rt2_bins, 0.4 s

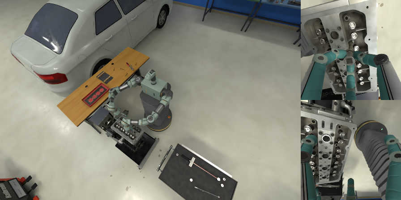R 502 -232 1032, -13 9 -99, -95 27 15, 142, tips 0 -82 146, 71 41 147, -71 41 146. L 611 -11 1005, 14 5 -99, 94 31 15, 17, tips 0 15 145, 16 -10 146, -13 -9 145. Base. Camera 759 556 2515, -37 -33 -87, -55 83 -9

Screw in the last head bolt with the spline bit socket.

0 128 128 128 128 128 128 0 128 128 128 128 128 128 128 128 128 128 128 126 131 127 113 252 128 128 128 127 129 127 129 128 127 128 128 128
